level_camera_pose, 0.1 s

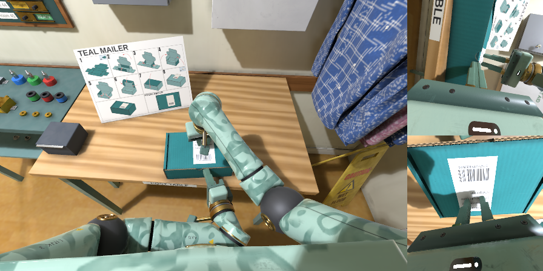R 0 562 372, -3 98 17, -97 1 -22, 22. L 11 579 258, -28 24 93, -1 -97 25, 0. Base. Camera 1455, 0 82 58, 100 0 0
R500640343497598517403501478022 L503645314472524593499403525000 B500500500

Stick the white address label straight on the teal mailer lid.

R500641336498599517403501478022 L503645315472524593499403525000
